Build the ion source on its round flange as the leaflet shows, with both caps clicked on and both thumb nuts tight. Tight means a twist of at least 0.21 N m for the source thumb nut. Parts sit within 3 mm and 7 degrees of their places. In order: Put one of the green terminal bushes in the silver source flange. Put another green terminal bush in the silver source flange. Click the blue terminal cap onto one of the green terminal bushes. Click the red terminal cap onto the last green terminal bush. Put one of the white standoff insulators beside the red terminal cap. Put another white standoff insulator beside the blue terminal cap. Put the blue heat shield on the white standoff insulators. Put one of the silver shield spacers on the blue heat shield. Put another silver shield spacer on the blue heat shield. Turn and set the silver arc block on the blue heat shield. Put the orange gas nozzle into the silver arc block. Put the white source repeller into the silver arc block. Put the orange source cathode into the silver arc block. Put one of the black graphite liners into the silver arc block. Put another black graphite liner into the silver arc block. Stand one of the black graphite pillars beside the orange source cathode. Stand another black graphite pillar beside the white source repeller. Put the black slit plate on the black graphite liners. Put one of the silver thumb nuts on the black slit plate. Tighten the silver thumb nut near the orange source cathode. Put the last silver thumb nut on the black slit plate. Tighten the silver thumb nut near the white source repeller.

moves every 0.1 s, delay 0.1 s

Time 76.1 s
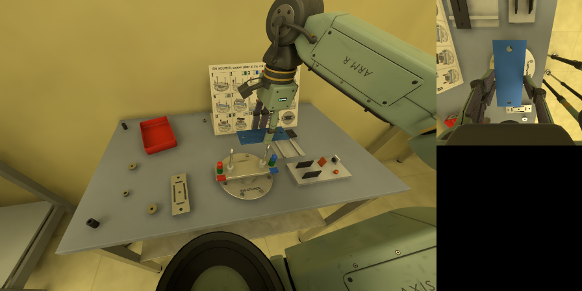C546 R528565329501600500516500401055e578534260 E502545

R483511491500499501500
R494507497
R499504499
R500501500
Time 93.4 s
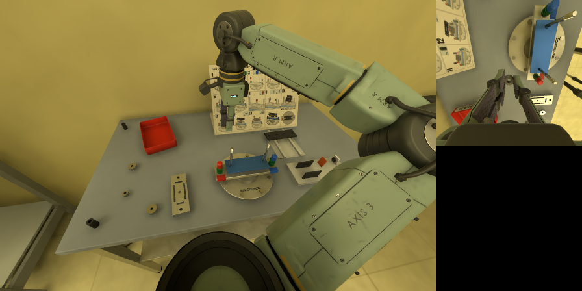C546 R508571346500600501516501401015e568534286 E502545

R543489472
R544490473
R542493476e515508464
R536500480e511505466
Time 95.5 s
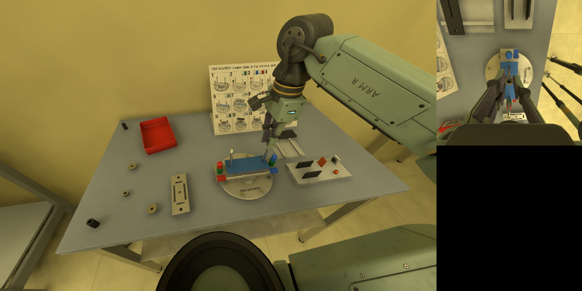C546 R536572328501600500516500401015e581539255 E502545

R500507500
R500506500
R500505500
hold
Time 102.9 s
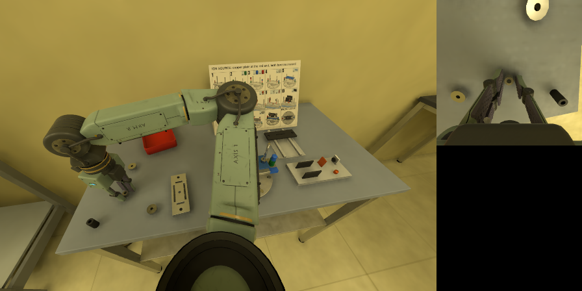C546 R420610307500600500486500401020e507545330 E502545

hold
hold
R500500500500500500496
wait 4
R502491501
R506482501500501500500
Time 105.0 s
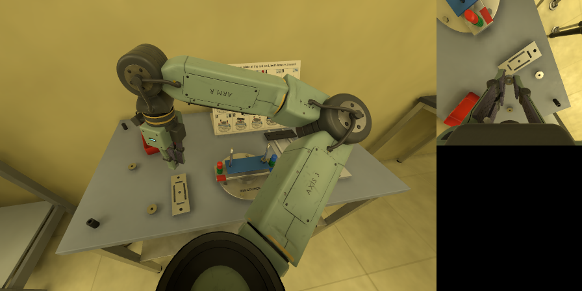C546 R468579316499600500463500407015e555542307 E502545

R548478509499507499500e530490458
R548478509500507499500e526490457
R548481510500506499500e522492459
R547485509500506499500e518490458
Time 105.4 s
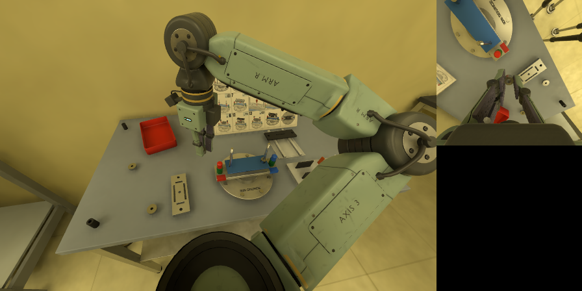C546 R489569320499600500454500411015e568540290 E502545

R539496507500506500500e515493463
R529507506500504500500e512501474
R515510504500502499500e506505490
R505508501
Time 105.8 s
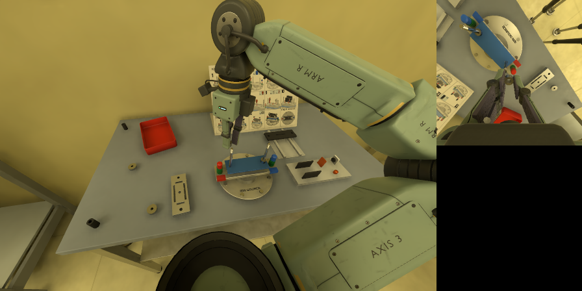C546 R506567323499600500447499415015e575538275 E502545

R500504500
R500501500
hold
hold
hold
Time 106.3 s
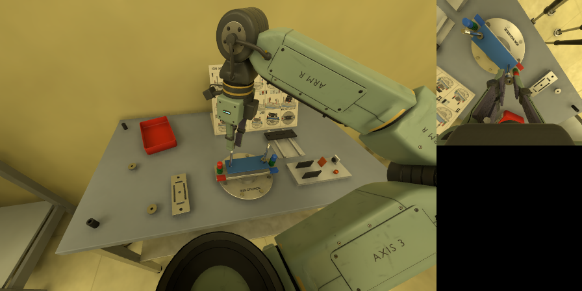C546 R507569323500600500446500416015e576539274 E502545

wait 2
R500501500501500500500
R500502500502500500500
R500503500
R500505500
R500508500
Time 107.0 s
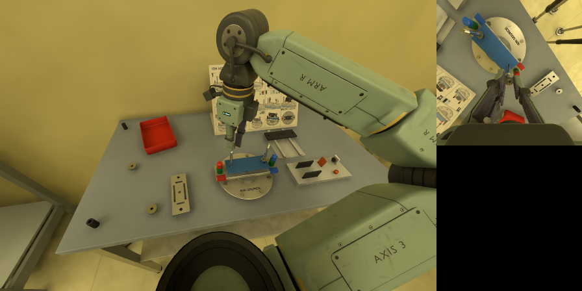C546 R507570324500600502446501416015e577540274 E502545

R500509500
R500508500
R500507500
R500506500
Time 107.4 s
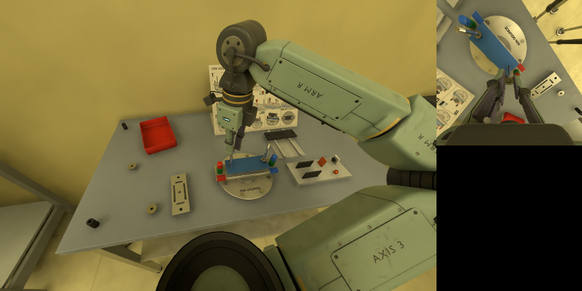C546 R507573324500600501446501416015e577541274 E502545

R500505500
hold
hold
R500500500
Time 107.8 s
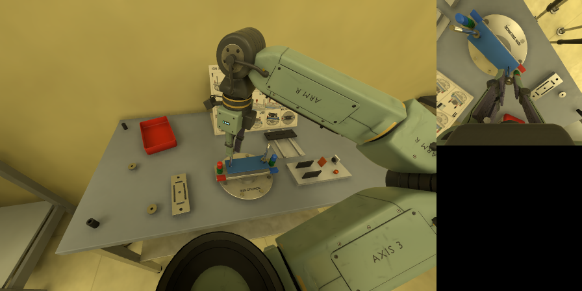C546 R507575324500600501446501416015e578543273 E502545

hold
R500502500
R500510500
R500519500
R500526500
R500529500
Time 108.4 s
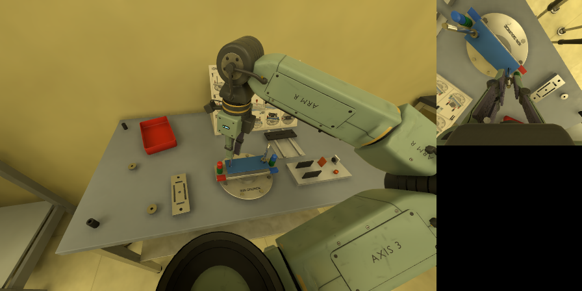C546 R507580324500600501446501416015e578545273 E502545

R500523500
R500516500
R500511499
R500508500
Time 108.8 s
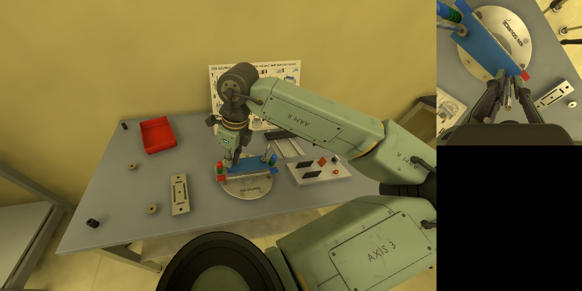C546 R507590324500600501446501416015e580550273 E502545

R500505500
hold
hold
R500500500500500500514
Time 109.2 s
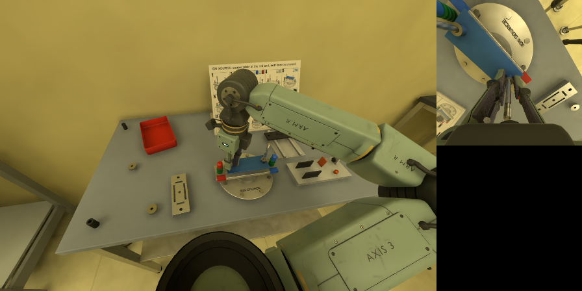C546 R507592324500600501446501416015e580551273 E502545

hold
hold
hold
hold
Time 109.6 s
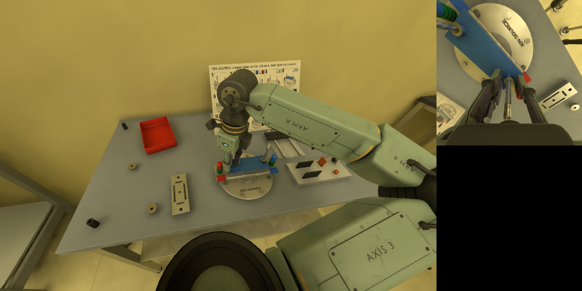C546 R507592323500600501446501416030e580551273 E502545

hold
R500491500
R500479500500500500540
R499464499
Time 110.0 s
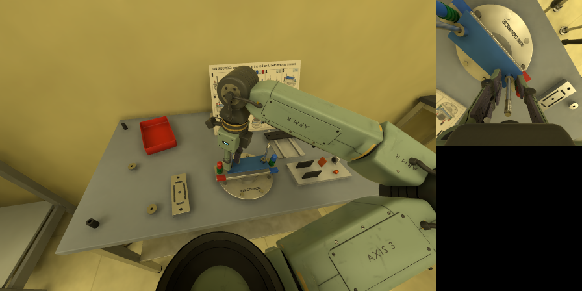C546 R507589323500600501446501416030e580550273 E502545

R498454499500501500500
R496449499500502500500
R493452498500504500500
R482470493499509500500
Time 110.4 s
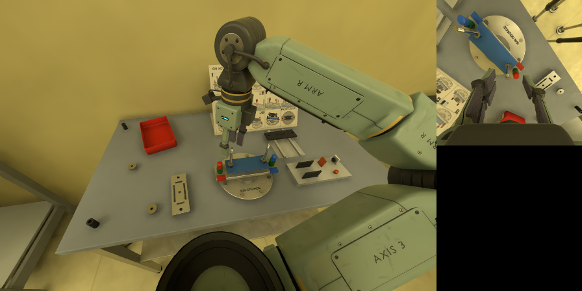C546 R506569323500600502445502417058e577540273 E502545

R471489488499515500500
R465503486499518500500e485477506
R464510486499518500500e487490517
R465521487499519500500e490504528
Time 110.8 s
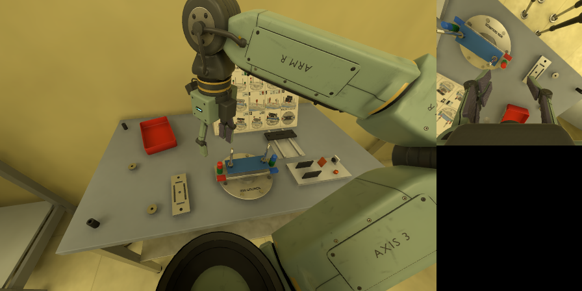C546 R493565318501600501427501431070e571529275 E502545

R465532487500519501500e490512532
R466538487500517501500e489518536
R467539486499517501500e486517537
R468540487499517501500e483516536
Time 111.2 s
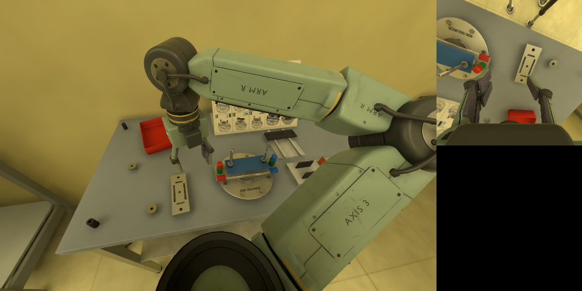C546 R478579312501600501411501454070e565533289 E502545

R471540488500515501500e482519535
R476538491500512501500e483521531
R484531494500508501500e488514520
R492520496500504501500
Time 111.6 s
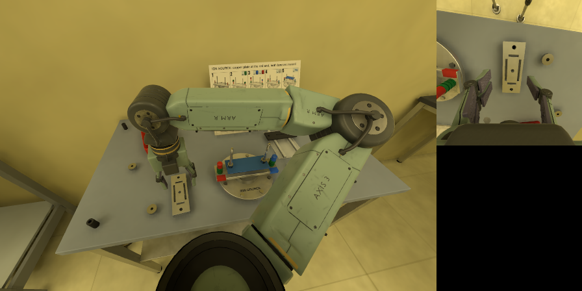C546 R467596307501600500404500473070e557540304 E502545

R498509499
R500504500
R500501500500500500500
hold
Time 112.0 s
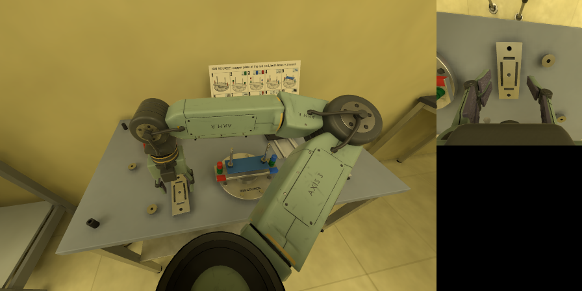C546 R465601307500600500403500475070e556542306 E502545

hold
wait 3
R500505500
R500511501
R500516501
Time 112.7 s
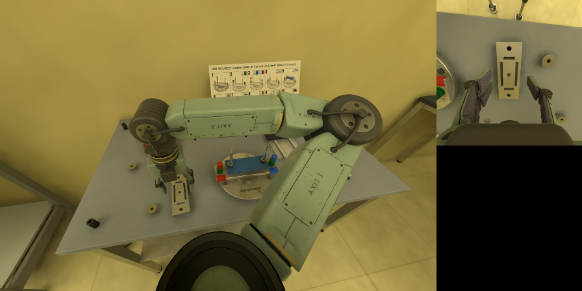C546 R465601307500600500403500475070e556542306 E502545

R500518500
R500514499
R500509500
R501505500
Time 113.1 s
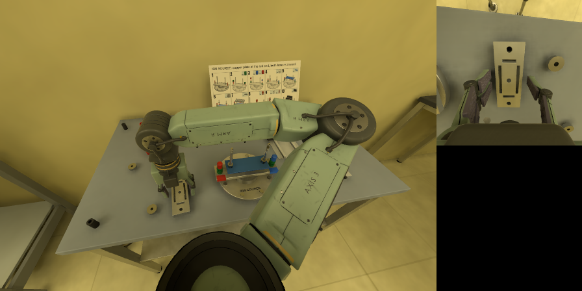C546 R465608307500600500403500475070e556544308 E502545

hold
R500500500
R499499500500500500474
R500500500
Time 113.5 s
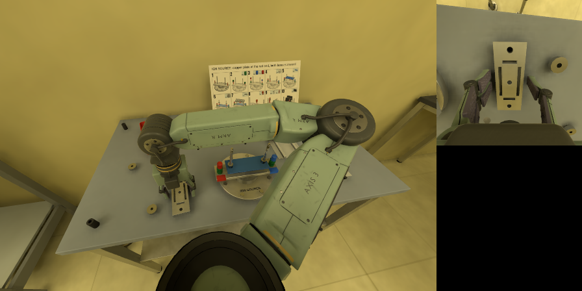C546 R466609307500600500403500475070e556545308 E502545

hold
R500500500
hold
hold
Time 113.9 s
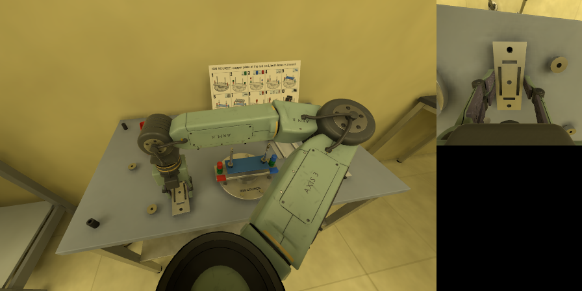C546 R466609307500600500403500475052e556545308 E502545

hold
hold
hold
hold
R501491500
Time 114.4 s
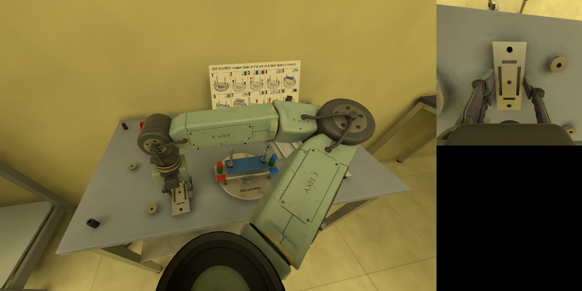C546 R466609307500600500403500475052e556545308 E502545

R503480501500498500500
R511466504500492500500
R519456507500486500500
R523457508500483500500e517507486
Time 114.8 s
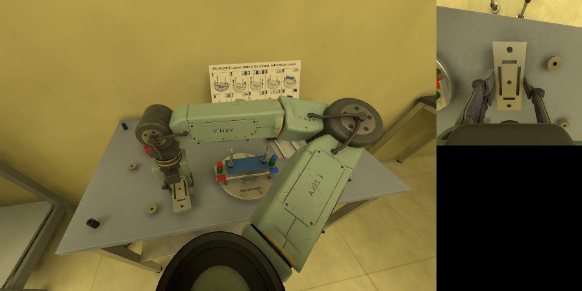C546 R468602308500600500405500470052e558543305 E502545

R524462508501482500500
R524465509501481500500e514505486
R525465509500481500500e513494480
R525465508500482500500e512489478
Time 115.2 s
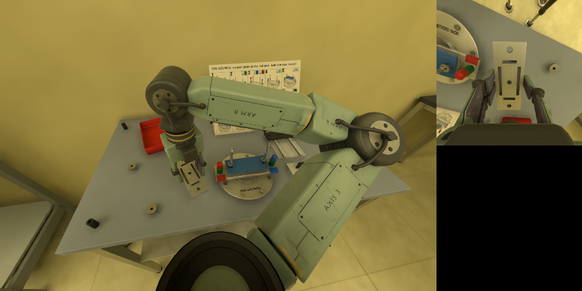C546 R478585311500600500416500445052e565546299 E502545

R525465508500482500500e510485476
R524466509500482499500e509480474
R524468509500482499500e507487480
R524476508501482500500e508496484
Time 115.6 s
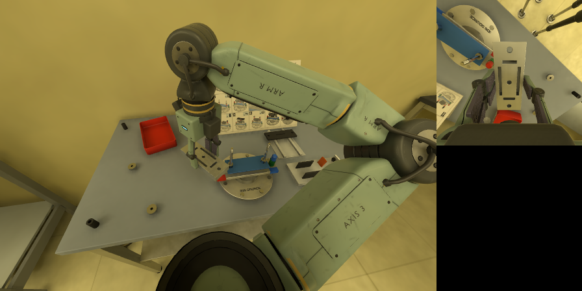C546 R489571315500600499435499424052e570540288 E502545

R524486508501482500500e509500484
R524492508500482500500e509501484
R524494508500482500500e508501484
R523495508500482500500e508502485
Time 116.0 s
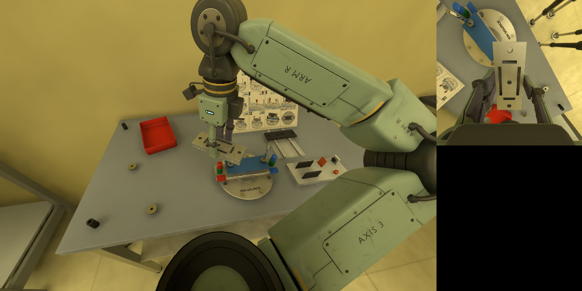C546 R499565318500600500458500409052e573540282 E502545

R524495508500482500500e507501485
R524495508501482499500e507501485
R524496508501482499500e506500485
R524498507500482500500e506501485
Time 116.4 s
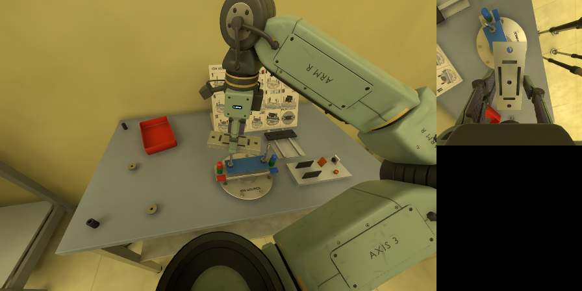C546 R510564322500600500485500401052e577542275 E502545

R523500507500483500500e506501485
R519503506500485500500e504498485
R515507505500488499500e504498486
R509507503501493499500e502496488
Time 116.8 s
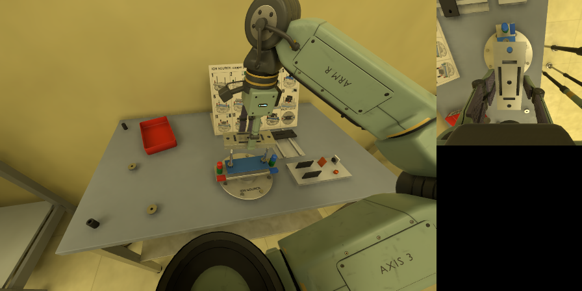C546 R519565325499600500510500401052e579542269 E502545

R504504501e500494490
R500500500500500500500e500495494
Re500498498
hold
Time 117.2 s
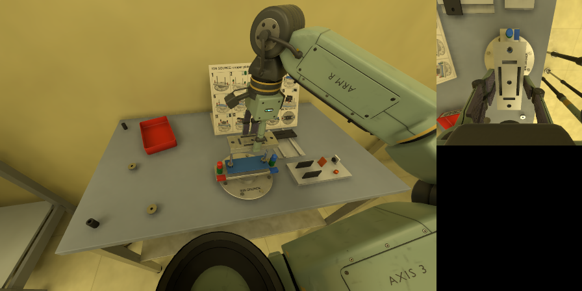C546 R522568326500600500517500401052e580541265 E502545

hold
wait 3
R500498500e500496496
R500499500e498491493
R500501499e498490491
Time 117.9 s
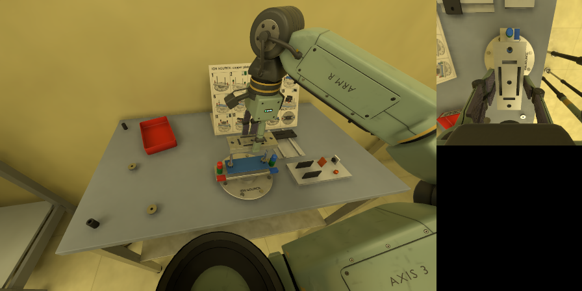C546 R522569326500600500516500401052e579540265 E502545

R500502499e499493492
R500505500e500497495
R500506500e502502498
R500504499e502503499
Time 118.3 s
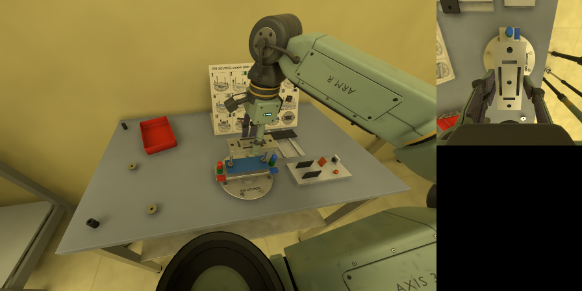C546 R522572326500600500516500401052e579538262 E502545

R500501499e501501499
Re500500500
hold
R500497500
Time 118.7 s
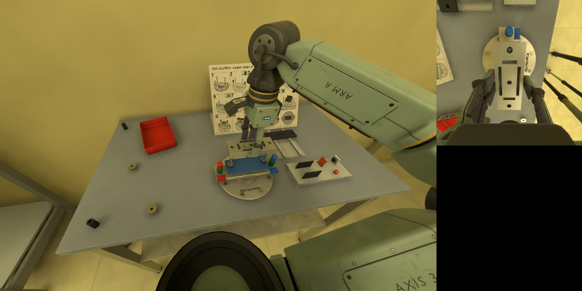C546 R522573326500600500516500401052e579539262 E502545

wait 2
R500498500
R500499500499500500500
R500501499
R500502499
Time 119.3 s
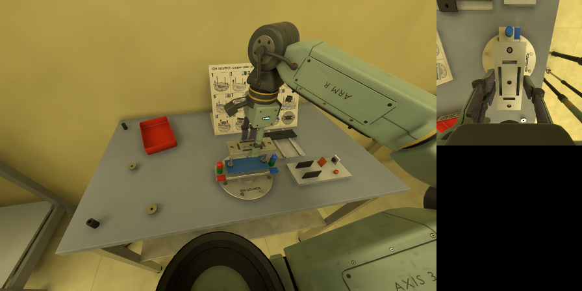C546 R522574326500600499516499401052e579539262 E502545

hold
R500498500
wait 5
R500497499
hold
hold
hold
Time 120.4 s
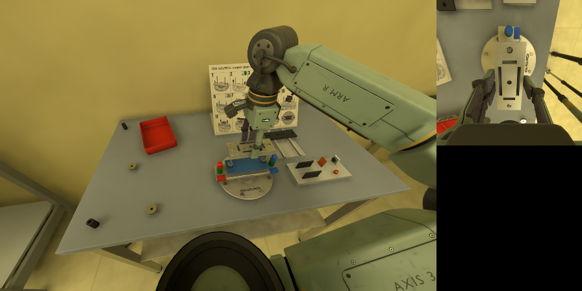C546 R522575326500600499516499401052e580540262 E502545

R500505499
R500513499
R500519499
R500520500
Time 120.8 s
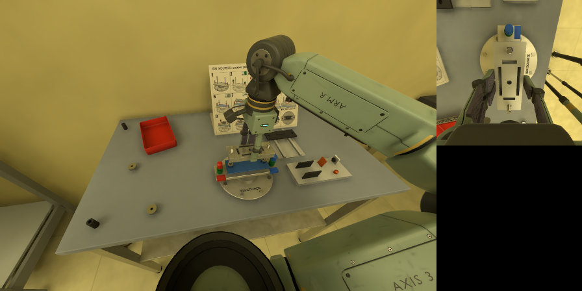C546 R522580326500600499517499401052e580541262 E502545

R500516500e503506498
R500510499e501503499
R500506499e502503498
R500504499e501502499
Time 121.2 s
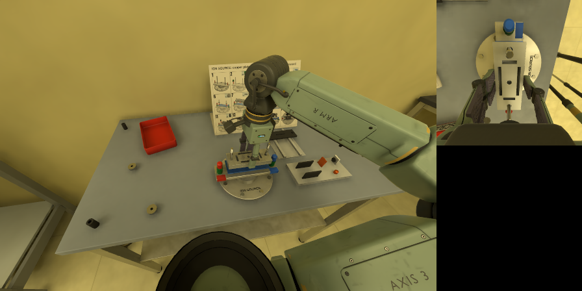C546 R522587326500600499517499401052e582545262 E502545

R500502500e500500500
Re500499500
hold
hold
R500500499500500500512
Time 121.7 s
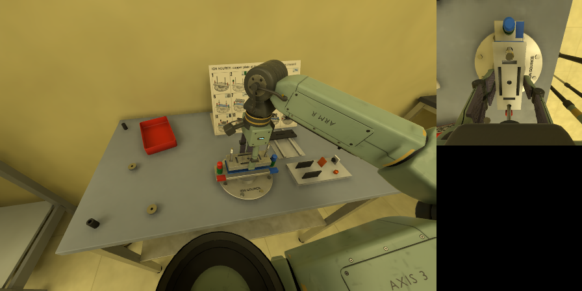C546 R522589326500600499516499401052e582546261 E502545

hold
hold
hold
hold
